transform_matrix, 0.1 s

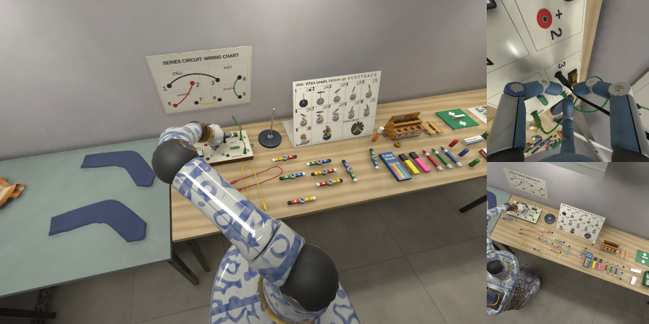R 713 54 74, 51 -44 -74, 53 -52 67, 20, tips 0 -18 133, 15 9 133, -16 9 132. Base. Head -14 53. Camera 13 133 813, 58 -15 -80, -24 -97 0
matrix: 0.679 0.530 0.508 0.713 0.733 -0.522 -0.436 0.054 0.034 0.668 -0.743 0.074; gripper: 0.020; thumb: 0.000 -0.018 0.133; index: 0.015 0.009 0.133; middle: -0.016 0.009 0.132
base: 0.000 0.000 0.000
head: -0.245 0.925

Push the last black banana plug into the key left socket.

matrix: 0.680 0.530 0.506 0.685 0.732 -0.522 -0.438 0.062 0.032 0.668 -0.743 0.099; index: 0.016 0.009 0.132; middle: -0.015 0.009 0.132
head: -0.246 0.922
